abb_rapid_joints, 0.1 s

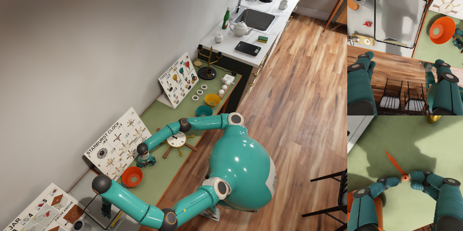R joints 126 4 -79 40 93 -88 -160, 550 167 4, 0 0 -100, -74 -68 0, 21, tips 0 -20 130, 12 18 130, -12 18 131. L joints 157 89 -103 63 -73 114 -84, 519 480 291, 0 0 -100, 0 -100 0, 126, tips 0 75 145, 12 -74 147, -12 -74 147. Torso joints 325. Base. Camera 163 603 1298, 24 -56 -80, -92 -39 0
T_ROB_R: MoveAbsJ [126.3,4.4,-78.9,39.9,93.5,-87.6,-160.3], vmax, fine, tool0;
T_ROB_R: g_MoveTo 21.5;
T_ROB_R: Set_thumb [0.0,-20.5,129.9];
T_ROB_R: Set_index [11.5,18.1,130.3];
T_ROB_R: Set_middle [-11.5,18.1,130.6];
T_ROB_L: MoveAbsJ [156.8,88.6,-103.3,63.1,-73.5,113.7,-84.0], vmax, fine, tool0;
T_ROB_L: g_MoveTo 126.1;
T_ROB_L: Set_thumb [0.0,75.1,145.4];
T_ROB_L: Set_index [11.5,-74.1,146.5];
T_ROB_L: Set_middle [-11.5,-74.1,146.5];
Set_torso [324.8];
Set_base [0.0,0.0,0.0];

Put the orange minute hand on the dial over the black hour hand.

T_ROB_R: MoveAbsJ [125.9,4.2,-79.0,39.7,93.2,-87.3,-160.3], vmax, fine, tool0;
T_ROB_R: g_MoveTo 14.6;
T_ROB_R: Set_thumb [0.0,-17.5,128.9];
T_ROB_R: Set_index [11.5,13.2,130.3];
T_ROB_R: Set_middle [-11.5,13.2,130.6];
Set_base [0.0,-0.2,0.0];
